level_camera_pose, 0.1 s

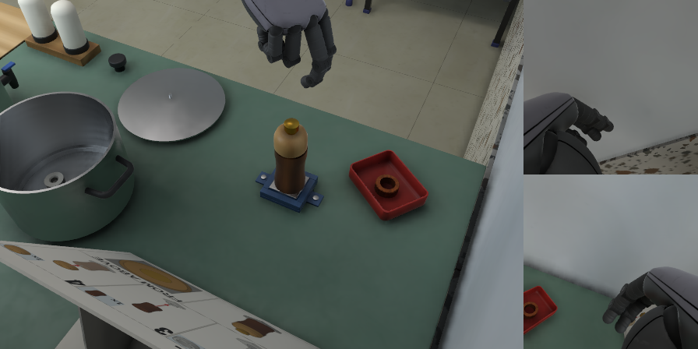R 32 381 490, 0 100 0, 67 0 -74, 51, tips 15 14 124, 23 80 125, 5 80 125, -11 40 66, -27 38 59. L 339 440 750, 0 100 0, -99 0 15, 96, tips 15 12 123, 26 -105 124, 5 -106 125, -16 -106 122, -40 -102 103. Base. Camera 644, -2 78 63, 100 2 0
R508595372500600500567500426051t500500500i500500500m500500500r500500500l500500500 L585610438500600500401500515096t500500500i500500500m500500500r500500500l500500500 B500500500

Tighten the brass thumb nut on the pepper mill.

done
